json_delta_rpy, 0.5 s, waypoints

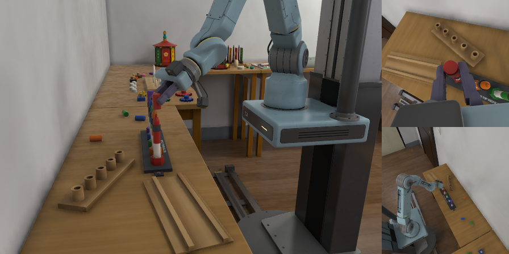R 534 316 183, 70 42 -58, 51 -86 -1, 20. Base. Camera 595 1098 361, -16 -94 -30, -99 17 0

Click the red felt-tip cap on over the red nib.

{"arm": {"position": {"x": 1.1, "y": -1.8, "z": -9.6}, "rotation": {"roll": 0.0, "pitch": 0.1, "yaw": -0.3}, "grip": 0.00}, "base": {"forward": 0.0, "left": -0.1, "turn_left": 0.0}}
